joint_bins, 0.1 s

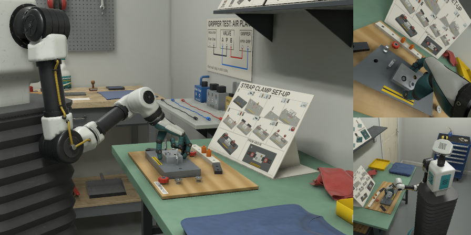R joints -4 6 115 -16 -81 35, 397 -312 55, 0 0 -100, 82 -58 0, 67, tips 15 6 125, 24 87 126, 6 87 125, -10 40 63, -22 40 56. Torso joints 437. Base. Camera -791 -1254 481, 77 60 -19, 61 -79 0

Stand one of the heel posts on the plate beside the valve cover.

128 128 128 128 128 128 177 128 128 128 128 128 128 128 128 128 128 128 129 128 128 128 128 128 128 128
